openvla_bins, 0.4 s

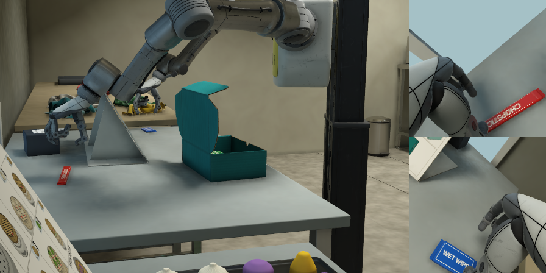R -250 -109 2370, 0 98 18, -91 7 -40, 42, tips 12 11 131, 16 91 132, 7 47 80, -10 44 71. L -401 23 1596, -2 98 18, 99 -1 15, 29, tips 14 -19 122, 17 -80 123, 6 -47 80, -11 -43 71. Base. Camera 1182, 0 -98 -18

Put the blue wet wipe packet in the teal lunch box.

128 128 128 128 128 128 104 128 128 128 128 128 128 128 128 128 128 128 128 125 133 129 128 126 124 66 128 128 128 128 129 129 128 129 128 128 127 128 128 128 128
